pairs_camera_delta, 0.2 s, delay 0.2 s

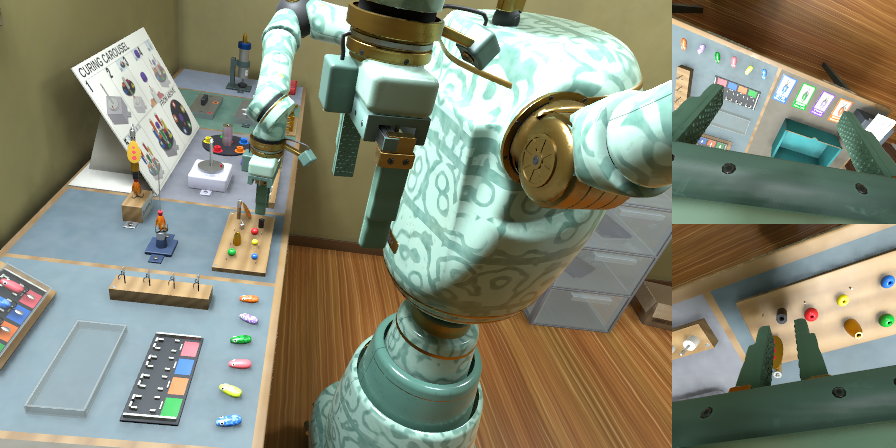R -153 -39 983, -16 83 53, -7 53 -85, 21. L 19 -26 418, -16 83 53, 18 55 -81, 110. Base. Camera 578, 16 -83 -53

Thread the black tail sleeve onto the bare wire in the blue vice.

R: position x=-1 y=+7 z=+7
